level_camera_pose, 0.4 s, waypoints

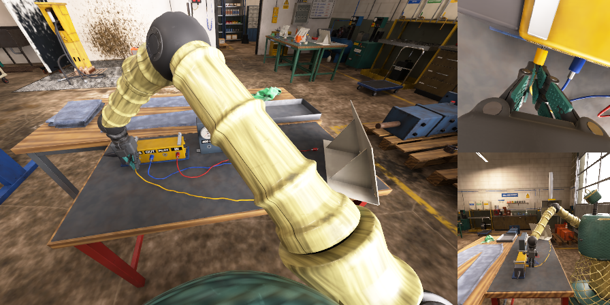R -445 555 567, -1 100 7, 99 0 16, 7. Base. Head -20 41. Camera 616, 0 65 76, 100 0 0
R389639392499600507599500516007 B500500500 E500500

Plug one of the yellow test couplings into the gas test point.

R388639395499600508599500516000
